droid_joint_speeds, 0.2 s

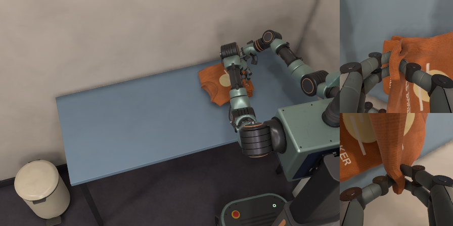R joints 56 -14 34 29 -70 -84, 707 53 143, 22 62 -76, -5 78 62, 1, tips 0 -7 142, 12 11 145, -12 11 145. L joints 37 -13 74 14 -110 -74, 582 47 143, -4 -40 -92, -6 92 -39, 2, tips 0 9 142, 12 -10 145, -12 -10 145. Torso joints 751. Base. Camera -472 667 1616, 53 -13 -84, -23 -97 1

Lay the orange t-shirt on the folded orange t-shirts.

[-0.04, 0.10, -0.10, 0.11, 0.11, -0.18, 1.00, 0.000, 0.000, 0.000, 0.000, 0.000, 0.000, 0.000, 0.000, 0.000, 0.12, -0.04, -0.40, 0.02, 0.12, -0.02, 1.00, 0.000, 0.000, 0.000, 0.000, 0.000, 0.000, 0.000, 0.000, 0.000, 0.000, 0.000, 0.000, 0.00]
